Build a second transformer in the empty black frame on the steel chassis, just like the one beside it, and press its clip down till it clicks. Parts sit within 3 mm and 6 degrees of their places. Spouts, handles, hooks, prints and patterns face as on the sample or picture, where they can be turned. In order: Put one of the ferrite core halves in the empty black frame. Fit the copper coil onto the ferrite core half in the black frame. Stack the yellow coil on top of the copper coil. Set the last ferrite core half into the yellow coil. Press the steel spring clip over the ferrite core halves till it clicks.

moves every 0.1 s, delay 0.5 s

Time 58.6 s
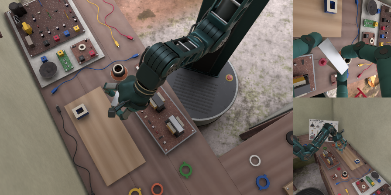C572 R478681313437576516485468593047t500457652i507504642m461523652e552665359

R517509505500482500500m538482484
R518509505500482499500m538482484
R518509505500482499500m538482484
R519510505501482500500m538482484
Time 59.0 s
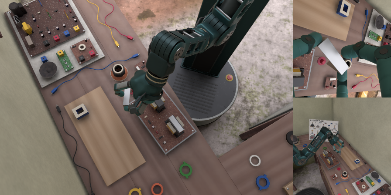C572 R485684314436576498459468586047t500457652i507504642m461523652e558668367

R520511505501482500500m538482484
R521510505500483500500m538482484
R521510506500485500500m538482484
R521511506500489500500m538482484
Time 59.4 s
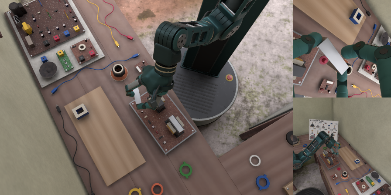C572 R493688316439577480438468571047t500457652i507504642m461523652e564670373

R518511506500493499500m538482484
R514511504m538482484
R509509502m538482484
Rm538482484
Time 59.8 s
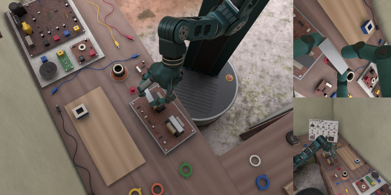C572 R502692318445576466422468553047t500457652i507504642m461523652e570671378

Rm538482484
Rm538482484
Rm538482484
R500500500500499501500m538482484
